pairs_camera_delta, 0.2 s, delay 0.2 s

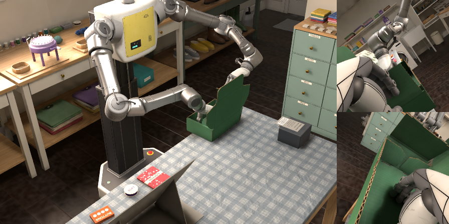R 196 66 2005, 4 84 55, 83 -33 44, 73, tips 11 6 133, 25 98 135, 6 93 134, -11 97 131. L 318 -98 2080, -25 94 26, 63 -5 77, 21, tips 16 -34 132, 24 -69 134, 6 -73 134, -11 -79 131. Base. Camera 2059, -4 -84 -55

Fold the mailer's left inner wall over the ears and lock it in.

R: position x=-2 y=+11 z=+6 rotation rx=-0.7 ry=-0.8 rz=+1.4 grip=+1 thumb thumb_x=+0 thumb_y=+0 thumb_z=+0 index index_x=+0 index_y=-2 index_z=+1 middle middle_x=+0 middle_y=+3 middle_z=+1 ring ring_x=+0 ring_y=+0 ring_z=+0 | L: position x=+2 y=+2 z=+1 rotation rx=+0.1 ry=+0.0 rz=+0.0 grip=+20 thumb thumb_x=-2 thumb_y=+11 thumb_z=+3 index index_x=+1 index_y=-10 index_z=+2 middle middle_x=+0 middle_y=-9 middle_z=+2 ring ring_x=+0 ring_y=+0 ring_z=+0
